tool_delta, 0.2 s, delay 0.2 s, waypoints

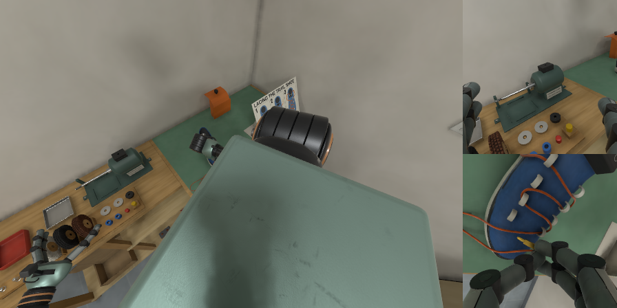R -70 733 472, 27 89 36, 33 -44 84, 0, tips 0 -3 143, 12 3 145, -12 2 145. L -537 574 59, -20 19 96, 97 20 16, 126, tips 0 75 145, 12 -74 147, -12 -74 147. Base. Head -62 57. Camera 1649, 0 84 54, 100 0 0

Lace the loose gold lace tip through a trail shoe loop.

R506494497501502500500t500514492i500487493m500487493 L501501500500500500500 B500500500 E501500
